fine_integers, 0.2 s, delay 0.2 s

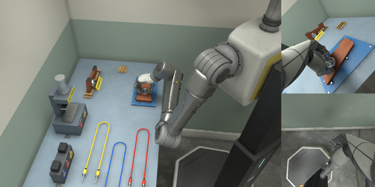R 82 -330 632, -5 72 -69, 26 -66 -70, 104, tips 9 -10 133, 25 112 135, 6 113 135, -11 113 131. L 470 248 868, -1 1 -100, -83 -56 0, 38, tips 14 -24 134, 25 -78 135, 6 -78 135, -11 -73 131. Base. Camera -371 835 1904, 58 -38 -72, -55 -83 0
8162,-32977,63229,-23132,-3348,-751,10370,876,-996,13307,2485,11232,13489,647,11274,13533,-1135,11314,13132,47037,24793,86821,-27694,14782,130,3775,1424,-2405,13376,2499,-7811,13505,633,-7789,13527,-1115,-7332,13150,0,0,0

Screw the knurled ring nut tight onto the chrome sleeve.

8125,-32930,63265,-23152,-3354,-755,10370,877,-993,13308,2491,11221,13493,655,11266,13535,-1140,11305,13136,46954,24751,86667,-20205,24056,50,2208,1529,-3627,13166,2412,-7199,13401,628,-7387,13426,-1119,-7359,13152,-3,5,3
